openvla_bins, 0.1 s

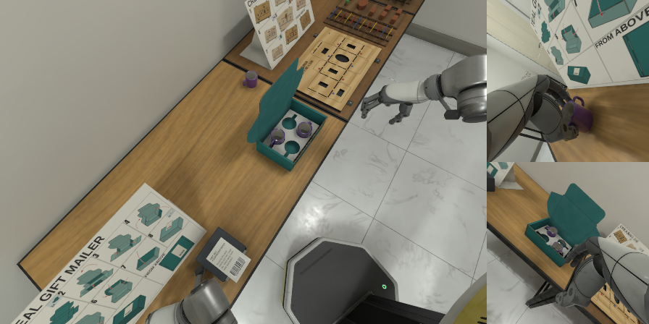R 430 -142 717, 4 40 91, -90 -39 21, 66, tips 12 10 134, 25 92 136, 6 92 136, -11 43 71. L -215 464 642, -12 71 69, 95 -11 28, 49, tips 13 -18 134, 26 -83 135, 7 -84 135, -11 -46 61. Base. Camera 1548, -4 -41 -91

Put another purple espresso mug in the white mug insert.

128 128 128 128 128 128 163 128 128 128 128 128 128 128 128 128 128 128 128 128 124 119 128 128 128 84 128 128 128 128 128 128 128 128 128 128 128 128 128 128 128
